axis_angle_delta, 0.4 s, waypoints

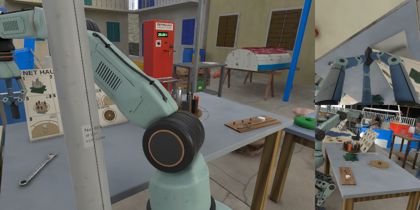R 530 313 169, -1 0 -100, 49 -87 0, 17, tips 0 -11 143, 18 7 145, -18 7 145. Base. Camera -358 275 403, 78 -54 -31, -56 -83 2

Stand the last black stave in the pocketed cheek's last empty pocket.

position: 0.0 0.0 0.0; gripper: 0.2; thumb: 0.0 0.2 -0.1; index: -1.1 -0.3 -0.4; middle: 1.1 -0.3 -0.4
base: -0.5 -1.4 0.0
